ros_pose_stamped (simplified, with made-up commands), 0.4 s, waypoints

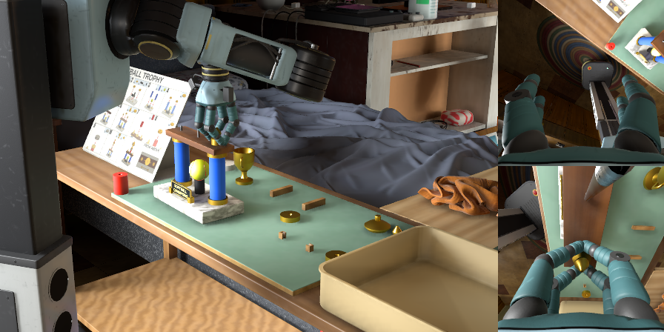R 385 -210 195, -1 0 -100, 87 -50 0, 0, tips 19 -1 127, 19 7 131, -19 5 131, -19 -2 128. L 409 236 444, 0 0 -100, 0 -100 0, 112, tips 19 66 131, 19 -66 131, -19 -66 131, -19 66 131. Base. Camera -1089 -791 654, 90 31 -31, 32 -95 0
right_pose: {position: {x: 0.3853, y: -0.2098, z: 0.1951}, orientation: {x: -0.865, y: -0.501, z: 0.003, w: 0.001}}
right_gripper: {position: 0.0000}
right_thumb: {thumb_x: 0.0194, thumb_y: -0.0013, thumb_z: 0.1274}
right_index: {index_x: 0.0186, index_y: 0.0068, index_z: 0.1309}
right_middle: {middle_x: -0.0186, middle_y: 0.0055, middle_z: 0.1308}
right_ring: {ring_x: -0.0186, ring_y: -0.0021, ring_z: 0.1284}
left_pose: {position: {x: 0.4095, y: 0.2364, z: 0.4437}, orientation: {x: -1.000, y: 0.000, z: 0.001, w: 0.001}}
left_gripper: {position: 0.1117}
left_thumb: {thumb_x: 0.0186, thumb_y: 0.0661, thumb_z: 0.1310}
left_index: {index_x: 0.0186, index_y: -0.0661, index_z: 0.1311}
left_middle: {middle_x: -0.0186, middle_y: -0.0661, middle_z: 0.1311}
left_ring: {ring_x: -0.0186, ring_y: 0.0661, ring_z: 0.1310}
base: {forward: 0.0000, left: 0.0000, turn_left: 0.000}

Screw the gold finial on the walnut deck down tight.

right_pose: {position: {x: 0.3865, y: -0.2091, z: 0.1963}, orientation: {x: -1.000, y: -0.007, z: 0.000, w: -0.003}}
right_thumb: {thumb_x: 0.0182, thumb_y: 0.0230, thumb_z: 0.1100}
right_index: {index_x: 0.0186, index_y: -0.0341, index_z: 0.0934}
right_middle: {middle_x: -0.0186, middle_y: -0.0351, middle_z: 0.0936}
right_ring: {ring_x: -0.0186, ring_y: 0.0341, ring_z: 0.0957}
left_pose: {position: {x: 0.4098, y: 0.2365, z: 0.4435}, orientation: {x: -1.000, y: 0.000, z: 0.001, w: 0.000}}
base: {forward: 0.0002, left: 0.0001, turn_left: 0.000}
